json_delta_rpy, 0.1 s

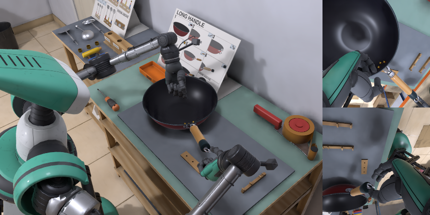R 566 -235 171, 13 94 -32, -40 -24 -89, 24, tips 15 28 124, 23 66 125, 6 67 125, -10 40 66, -21 39 59. L 599 39 186, -18 -91 -37, -19 -34 92, 5, tips 18 -32 107, 18 -62 108, 6 -44 74, -10 -41 66, -21 -39 60. Base. Camera 262 -769 952, 21 70 -68, 93 -36 -8

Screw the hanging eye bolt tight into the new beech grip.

{"right": {"position": {"x": -0.5, "y": -4.8, "z": 1.3}, "rotation": {"roll": -1.7, "pitch": -10.3, "yaw": 3.7}}, "left": {"grip": 0.05}}
